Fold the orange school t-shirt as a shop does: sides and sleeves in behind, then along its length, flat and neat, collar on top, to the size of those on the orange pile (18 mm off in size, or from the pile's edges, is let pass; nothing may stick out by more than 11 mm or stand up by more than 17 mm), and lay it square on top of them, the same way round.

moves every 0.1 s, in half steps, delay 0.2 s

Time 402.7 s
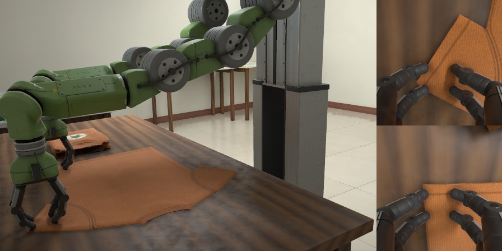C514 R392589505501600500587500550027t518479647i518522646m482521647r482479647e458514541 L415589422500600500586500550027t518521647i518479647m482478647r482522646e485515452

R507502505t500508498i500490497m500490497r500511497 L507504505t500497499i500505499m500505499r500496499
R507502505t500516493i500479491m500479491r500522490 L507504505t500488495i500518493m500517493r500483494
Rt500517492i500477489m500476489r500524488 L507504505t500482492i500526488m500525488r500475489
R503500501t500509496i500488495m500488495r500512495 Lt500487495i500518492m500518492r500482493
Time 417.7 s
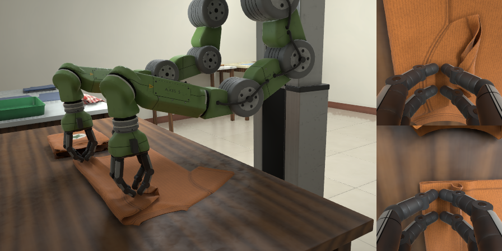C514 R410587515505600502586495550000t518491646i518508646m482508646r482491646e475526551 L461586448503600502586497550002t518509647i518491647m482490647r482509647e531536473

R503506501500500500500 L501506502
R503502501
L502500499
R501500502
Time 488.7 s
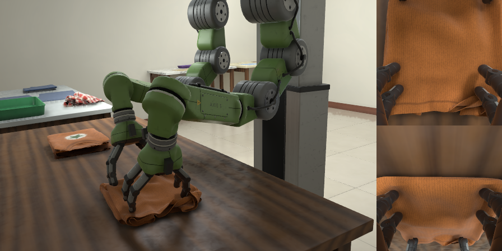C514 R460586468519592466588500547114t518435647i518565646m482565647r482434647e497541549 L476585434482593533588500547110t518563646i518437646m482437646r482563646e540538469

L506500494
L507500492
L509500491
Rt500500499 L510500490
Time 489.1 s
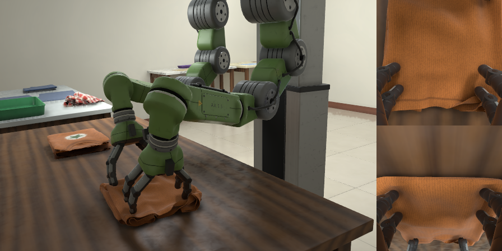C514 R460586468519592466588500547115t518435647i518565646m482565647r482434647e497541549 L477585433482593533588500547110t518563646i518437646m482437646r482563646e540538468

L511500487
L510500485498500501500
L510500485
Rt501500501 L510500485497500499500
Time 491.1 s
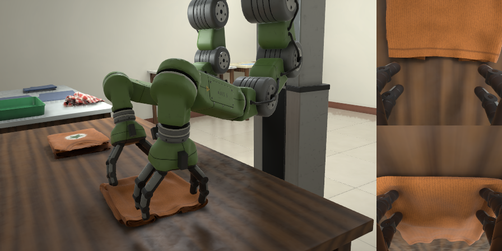C514 R460586468519592466588500547115t519435647i518565647m482565647r482434647e497541549 L486580415490598519588500547110t518563646i518437646m482437646r482563646e539534464

L494460510490500494500
L494464510493500495500
L494468510494500497500
L496474509495500498500
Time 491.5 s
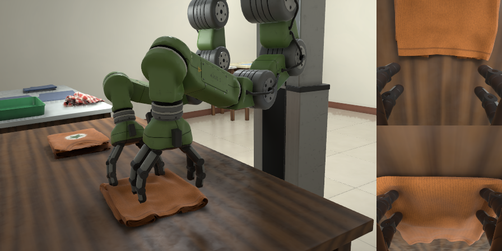C514 R460586468519592466588500547115t519435647i518566646m482565647r482434647e497541549 L485571416494599510588500547110t518563646i518437646m482437646r482563646e538530466

L497478506496500497500
L498484505
L498490505
hold
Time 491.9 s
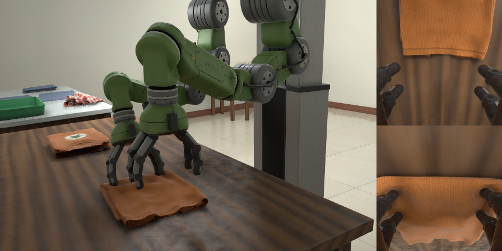C514 R460586468519592466588500547115t519435647i518566646m482565647r482434647e497541549 L484564418497600505588500547110t518563646i518437646m482437646r482563646e537526467

L501498502498500501500
Rt499500500
L501498502
hold
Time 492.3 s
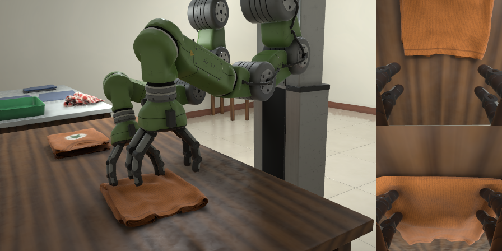C514 R460586468519592466588500547115t519435647i518566646m482565647r482434647e497541549 L484563418497600505588501547110t518563646i518437646m482437646r482563646e537526467

R501494502
R503486501t501500500
R503482501
R501482502
R501488502
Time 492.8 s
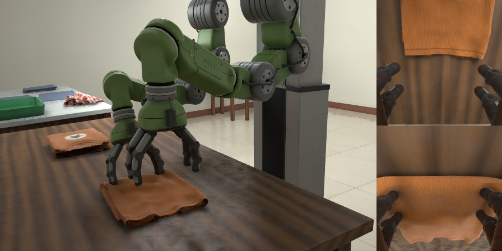C514 R460585468519592466588500547115t518434647i518566646m482565647r482434647e497541549 L484563418497600505588501547110t518563646i518437646m482437646r482563646e537526467

hold
hold
Rt500503500i500497500m500499499r500503500
R502496504t500509500i500491500m500493499r500508500
R502494504t500512500i500488500m500489500r500512500
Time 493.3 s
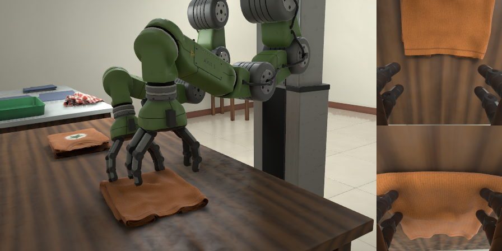C514 R460583468519592466588500547115t519434647i518566646m482565647r482434647e497540548 L484563418497600505588501547110t518563646i518437646m482437646r482563646e537526467

R499492503t500510500i500488500m500488500r500512500
R499490503t500506500i500488500m500488500r500512500
R500488504t500504500i500488500m500488500r500512500
R500488504t500504500i500488500m500488500r500512500
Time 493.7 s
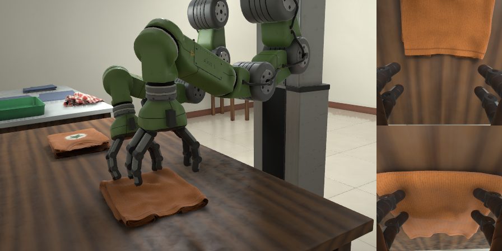C514 R460582469519592466588500547093t519446647i518554646m482555647r482445647e497540548 L484563418497600505588501547110t518563646i518437646m482437646r482563646e537526467

R500486504500498500500t500506500i500488500m500488500r500512500
R500484504499494503500t500508500i500489500m500489500r500511500
R498482505497490504500t500509500i500495500m500495500r500505500 L500498504
R499484507497488504500t500509500i500496500m500495500r500504500 L499498507502500499500
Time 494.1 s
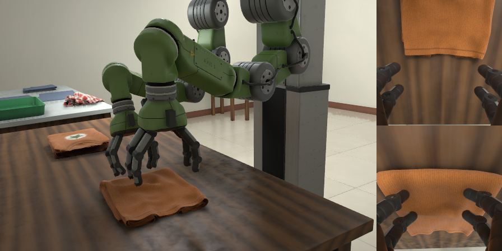C514 R460579469519592466588500548073t519451647i518541646m482541647r482459647e497539548 L484563418497600505588501547110t518563646i518437646m482437646r482563646e537526467

R498484508498486505500t500510500 L498498510503500501500
R498484508497482506500t500503500i500492499m500492499r500508499 L497498511504500503500
R497484511495480507500t500501500i500499500m500499500r500501500 L498500513504500503500
R497486511496478509500t500502500i500498500m500498500r500502500 L497500515504500503500
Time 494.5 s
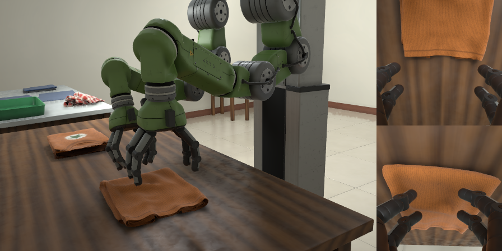C514 R460576470519592466583503555056t519463647i518534647m482534647r482466647e496538548 L483563419497600506588500547110t518563646i518437646m482437646r482563646e537525467

R498486513496476509500t500503500i500503500m500503500r500498500 L496498518505502502500
R498488513494472510500i500502500m500502500 L494500519506502503500
R498490513495470512500 L494500519507500505500
R496492514495470512500 L493502522507500505500e501506502
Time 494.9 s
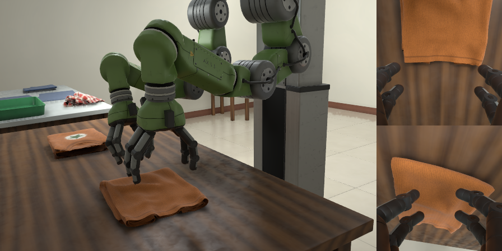C514 R459573472519592466574509567051t519465647i518531646m482531646r482468646e496536549 L482563422495600508588500547110t518563646i518437646m482437646r482563646e538524468

R496492514495470512500 L493502524506500503500e500508500
R496496514495468512500 L493502524508500502500
R496496514493466513500 L493502524509500504500
R496498514493466513500 L493504524510502506500
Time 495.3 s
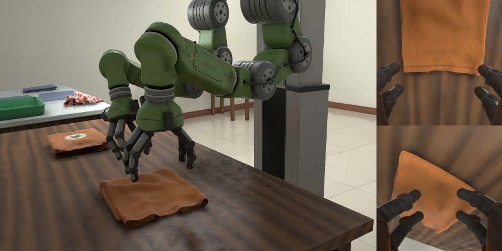C514 R458571474518592466556518581051t519467647i518533646m482533646r482467646e496535550 L481564426492599514588500547110t518563646i518437646m482437646r482563646e539525468

R498500513493466513500 L493504524507502505500e503508505
R498502513493466513500 L492506527507500505500e503510505
R498504513493468513500 L492506527509500504500e503508505
R497504511493468513500 L491506525509500504500e502506504
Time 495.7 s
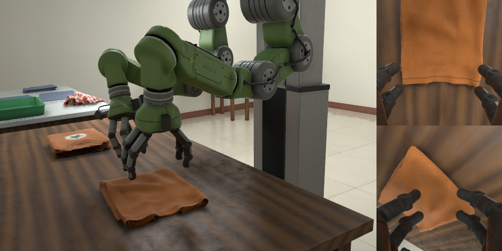C514 R457571477518593467532527591051t519467647i518533646m482533646r482467646e496535551 L479565431489597520589500546110t518563646i518437646m482437646r482563646e539526469

R498504510493468513500 L492506523509500504500e502506504
R498504508495470512500 L492506523509502504500e501506502
R498506508495472512500 L492508523507502505500
R499508507494472510500 L493508522507500505500
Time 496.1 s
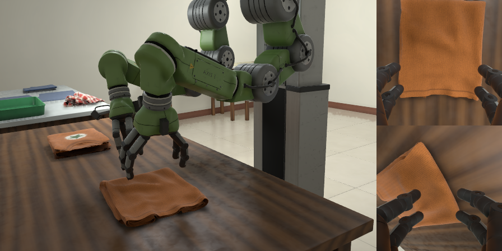C514 R456572479518593466505533594051t519467647i518533646m482533646r482467646e497535553 L476566437487596526589500546110t518563646i518437646m482437646r482563646e540527470

R501506506496474509500 L495508521507500505500
R501506506496478509500 L494506519506500503500
R500506504496480509500 L493506517505500502500
R499506503495482507500 L496506514505500502500
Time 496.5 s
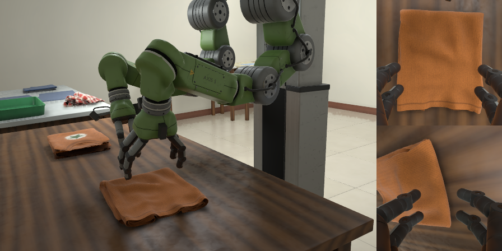C514 R455574480518593467481536591051t519467647i518533646m482533646r482467646e498535554 L474568441484593532589500545110t518563646i518437646m482437646r482563646e541529471

R499504503497484506500 L498506513504500503500
R500502504498488505500 L497504511504500503500
R502502504497490504500 L498502510504500503500
R501502502499494503500 L499502507
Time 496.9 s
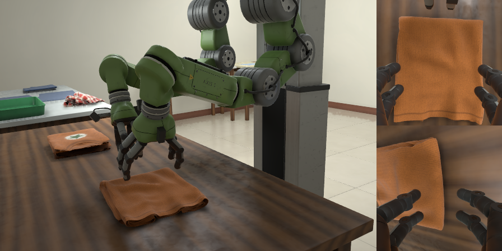C514 R455575481517593467464537586051t519467647i518533646m482533646r482467646e498535554 L473570445482591536589500545110t518563646i518437646m482437646r482563646e541530472

R501502502499496503500
hold
hold
hold
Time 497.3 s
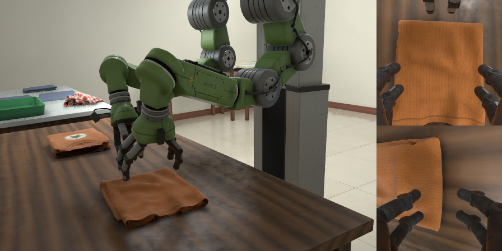C514 R455576481517593467459537583051t519467647i518533646m482533646r482467646e498535555 L472571446481591538589500545110t518563646i518437646m482437646r482563646e541530472

Rt500495500i500506500m500506500r500494500
R503500501t500493500i500508500m500508500r500492500 L501500502
R504504498 L501504502
R504508495 L501506502
R504510495i500501500m500501500 L503506501
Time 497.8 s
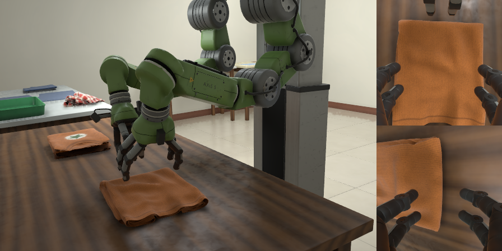C514 R455576481517593466458537583061t519462647i518538646m482538646r482462646e498535555 L472571446481591538589500545110t518563646i518437646m482437646r482563646e541530472

R506512494 L503508501
R507512492 L501512502
R506514490 L501512502
R506516490 L501512502
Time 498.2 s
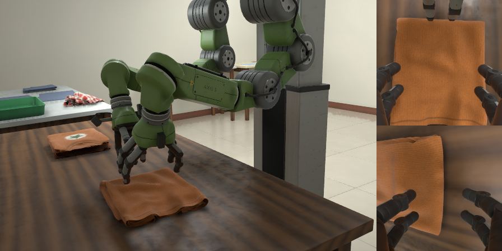C514 R456579479517593467458537583065t519460647i518540646m482540646r482460646e499536554 L472573446481591538589500545110t518563646i518437646m482437646r482563646e541532472

R506516490 L503514501
R506516490 L503516501
R508516489 L503516501
R508512489 L503516501
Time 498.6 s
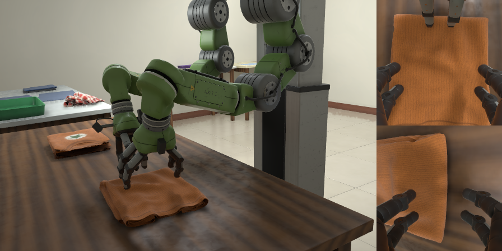C514 R457583477517593467458537583065t519460647i518540646m482540646r482460646e499537553 L472576446481591538589500545110t518563646i518437646m482437646r482563646e542533472

R507510492 L503516501
R505508493 L501516502
R505506493 L500514500
R505502493 L501514502
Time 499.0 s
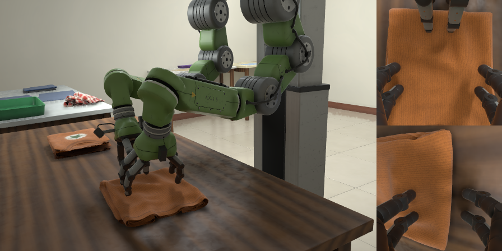C514 R458586474517593467458537583065t519460647i518540646m482540646r482460646e499538552 L473580446481591538589500545110t518563646i518437646m482437646r482563646e542535472

R503500494 L501512502
R504498495 L503510501
R504498498 L503510501
R502498499 L501508502
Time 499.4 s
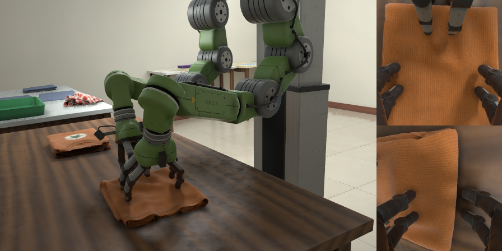C514 R459586472517593467458537583065t519460647i518540646m482540646r482460646e499539551 L473584446481591538589500545110t518563646i518437646m482437646r482563646e542537472

R502498499 L501506502
R502498499
L501502502
R503500501
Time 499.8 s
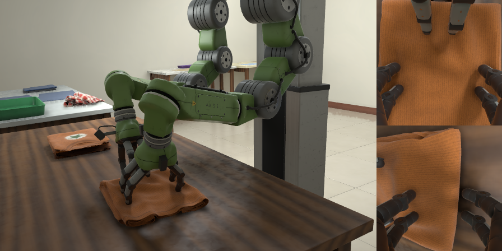C514 R459586471517593467458537583065t519460647i518540646m482540646r482460646e499538551 L473586446481591538589500545110t518563646i518437646m482437646r482563646e542538473

hold
hold
R501498502 Lr500499501
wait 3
L502498504
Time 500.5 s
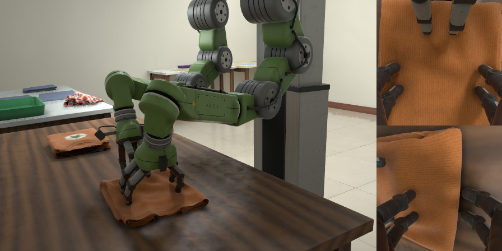C514 R460586471517593467458537583065t519460647i518540646m482540646r482460646e499538551 L473586446481591538589500545110t518563646i518437646m482437646r482563647e542538473

L500498504r500499500
L498500508
L496500509r500499500
R502498499 L497500511
L497498511500498500500e501508502
L497498511
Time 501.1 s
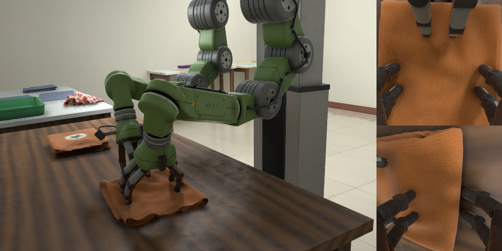C514 R460586471517593467458537583065t519460647i518540646m482540646r482460646e499538551 L472586447481591538589500545110t518563646i518437646m482437646r482563647e542538473

L498500510
R503498501 L498500508
R503500501
L500500504
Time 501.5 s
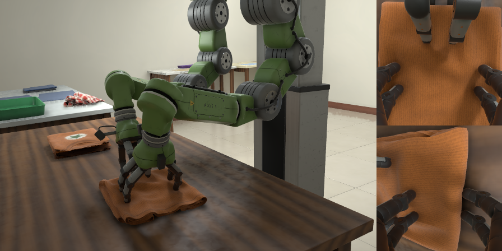C514 R460586471517593467458537583065t519460647i518540646m482540646r482460646e498539550 L471586448481591537589500546110t518563646i518437646m482437646r482563647e543539473

hold
Lr500500499
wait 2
R498496505 L501494502501500502500m500500501
R497490511 L503486501
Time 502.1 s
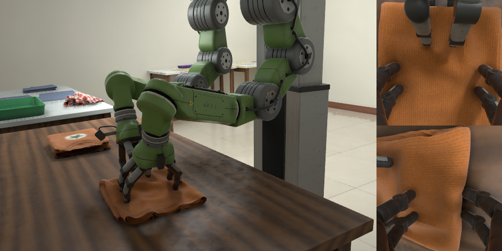C514 R460586471517593467458537583065t519460647i518540646m482540646r482460646e498539550 L471586449481591537589500546110t518563646i518437646m482437646r482563646e543539474

R495482516 L504478498503500501500
R494476519 L505474493r500500501
R493468517 L507474487503502501500m500500499
R494464514 L509476486504502503500
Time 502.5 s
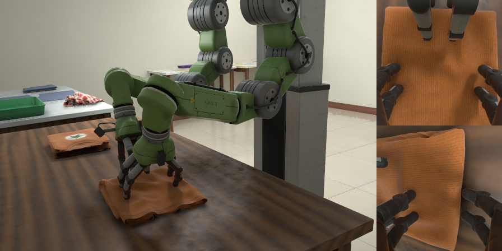C514 R459584473516593466458537583065t519460647i518540646m482540646r482460646e499539551 L471583448480590539589500546110t518563646i518437646m482437647r482563646e543538473

R497468511 L508480489
R499476507 L507488492
R500486504 L504494495
hold
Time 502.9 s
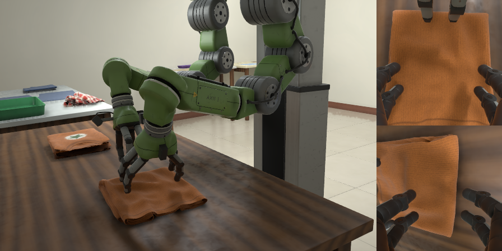C514 R458577476516593466458537583065t519460647i518540646m482540646r482460646e498537552 L473578446479589541589500545110t518563646i518437646m482437646r482563647e542535472

hold
hold
R503498501502502499500t500494500i500505500m500506500r500494500
R503498501501504497500t500489500i500511500m500511500r500489500
R501496502501506497500t500484500i500516500m500516500r500484500
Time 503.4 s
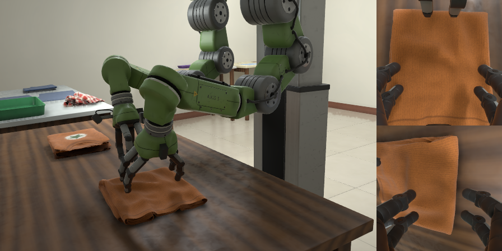C514 R457576476517593466458537583065t519460647i518540646m482540646r482460646e498536552 L473578445480589541589500545110t518563646i518437646m482437646r482563647e542534472

R501496502501508497500t500483500i500518500m500518500r500482500
R503494501501510497500t500484500i500516500m500516500r500484500
R503494501502512495500t500489500r500490500
R500492500503516494500
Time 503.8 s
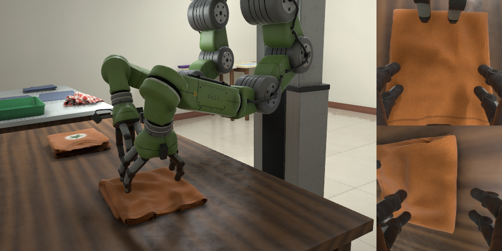C514 R458575476517593467463537585096t519444647i518555647m482555647r482444647e498536552 L473578445480589541589500545110t518563646i518437646m482437646r482563647e542534472

R500490500503518494500
R503490501502522492500t500501500
R504490500504524491500t500502500
R504492498504524491500 L501498502501502502500
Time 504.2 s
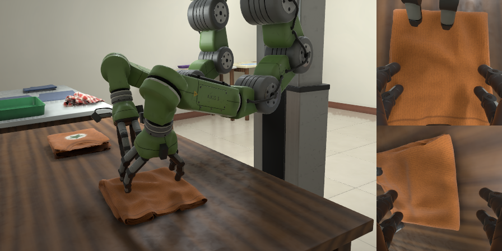C514 R458574475517593467475537589117t519433647i518565647m482565647r482435647e497535551 L473578445480589541589500545110t518563646i518437646m482437646r482563647e542535472

R502492499504526491500
R502492499506528490500
R504492498505530488500e498492496 L502498499
R504492498505532488500 L504498498503500501500
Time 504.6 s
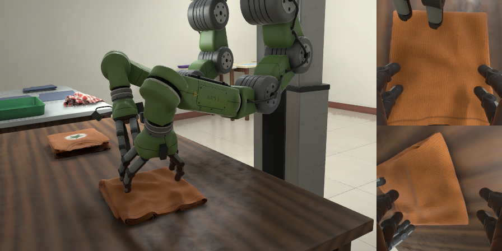C514 R458572475517593466495535594115t519435647i518565647m482565647r482435647e497536551 L473578445479589541590500545110t518563646i518437646m482437646r482563647e542534471

R504494498505532488500 L504498498
R504496498505532488500 L504498498
R504496498507532487500 L504496498
R504496498507532487500 L504498498
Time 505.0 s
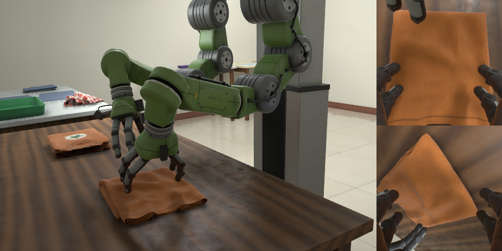C514 R458571474517592466517531593115t519435647i518565647m482565647r482435647e497535550 L473578445479588542590500545110t518563646i518437646m482437646r482563647e541534471

R504498495505532488500 L503500496501500502500
R504500495505532488500 L504498495
R504502498505532488500 L505498497
R504504498505532488500 L505500497502500499500
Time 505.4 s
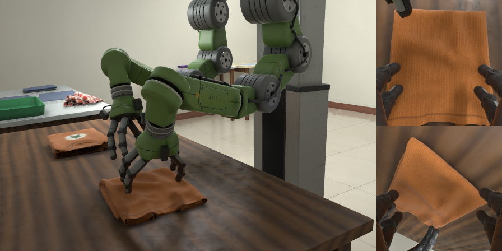C514 R459570473518592466546523586115t519435647i518565647m482565647r482435647e497535550 L474577443479588543590500544110t518563646i518437646m482437646r482563647e541534471

R504506498505530488500 L503502496503500501500
R504506498504528491500 L503500496
R504508498504526491500 L503500496
R502510499504524491500 L505502497
